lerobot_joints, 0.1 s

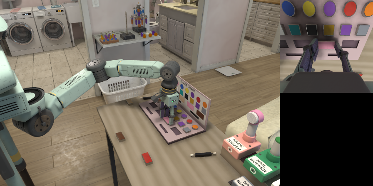R joints -24 100 83 86 80 98 129, 750 -195 880, 0 0 -100, -22 -97 0, 51. Torso joints 587. Base. Camera 202 -755 1492, 49 70 -52, 81 -59 -3
{"j1.pos": -23.6, "j2.pos": 100.0, "j3.pos": 83.0, "j4.pos": 86.3, "j5.pos": 80.3, "j6.pos": 97.6, "j7.pos": 128.9, "grip.pos": 42, "t1.pos": 586.8, "forward.pos": 0.0, "left.pos": 0.0, "turn_left.pos": 0.0}

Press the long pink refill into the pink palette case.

{"j1.pos": -23.7, "j2.pos": 100.1, "j3.pos": 82.9, "j4.pos": 86.6, "j5.pos": 80.2, "j6.pos": 97.7, "j7.pos": 128.8, "grip.pos": 55, "t1.pos": 586.5, "forward.pos": 0.1, "left.pos": 0.0, "turn_left.pos": 0.0}
